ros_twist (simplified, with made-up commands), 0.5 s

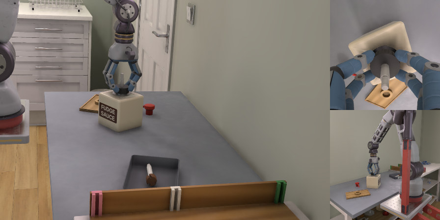R 708 -2 137, 0 0 -100, -99 -17 0, 30, tips 19 -23 145, 18 23 145, -18 24 145, -18 -24 145. Camera 424 -1521 600, 26 91 -33, 97 -25 7

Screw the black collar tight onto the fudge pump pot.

twist: {linear: {x: 0.000, y: 0.001, z: 0.012}, angular: {x: 0.00, y: 0.00, z: 0.35}}
gripper: {position: 0.048}
thumb: {thumb_x: 0.000, thumb_y: -0.026, thumb_z: 0.003}
index: {index_x: 0.000, index_y: 0.028, index_z: 0.003}
middle: {middle_x: 0.000, middle_y: 0.027, middle_z: 0.003}
ring: {ring_x: 0.000, ring_y: -0.027, ring_z: 0.003}
